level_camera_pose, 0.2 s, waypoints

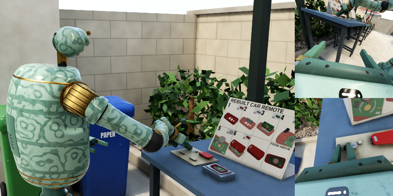R 213 569 1580, 66 63 42, 54 0 -84, 19. L -262 642 1756, 87 7 -50, -50 1 -87, 110. Base. Camera 1476, 0 20 98, 100 -1 0
R553642645566563542554500416019 L435661689587507450450501413110 B500500500

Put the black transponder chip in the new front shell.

R553643645
